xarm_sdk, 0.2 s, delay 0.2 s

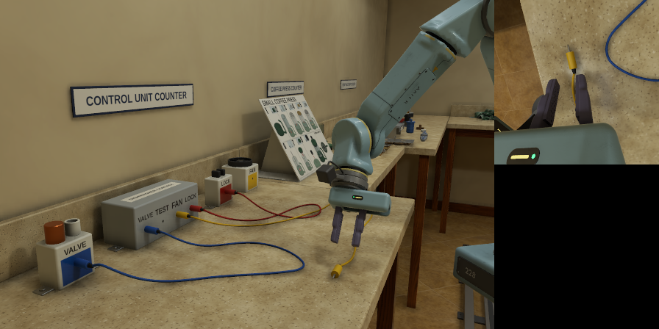R 556 42 57, 36 42 -84, 77 -64 1, 25. Camera 867 686 336, -21 -95 -21, -98 22 0
arm.set_servo_cartesian([555.9, 42.5, 57.4, 179.6, -33.3, 50.2])
arm.set_gripper_position(298)

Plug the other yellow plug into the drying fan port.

arm.set_servo_cartesian([564.5, 49.5, 41.3, 180.0, -33.1, 51.3])
